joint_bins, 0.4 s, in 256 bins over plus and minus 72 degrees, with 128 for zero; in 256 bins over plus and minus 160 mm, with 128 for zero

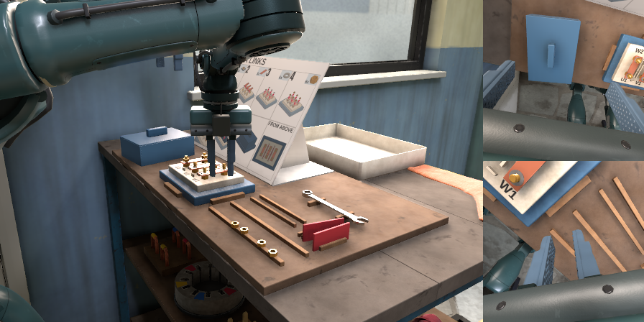R joints 101 23 -107 98 -82 76 11, 443 -56 96, 0 0 -100, 88 -47 0, 23. L joints 108 52 -89 84 -81 106 -147, 498 321 266, 0 0 -100, 0 -100 0, 110. Torso joints 388. Base. Camera 79 -711 355, 50 81 -31, 85 -53 0

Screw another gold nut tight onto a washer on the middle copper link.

129 141 127 139 125 128 97 54 128 128 128 128 128 128 128 255 128 128 128 128
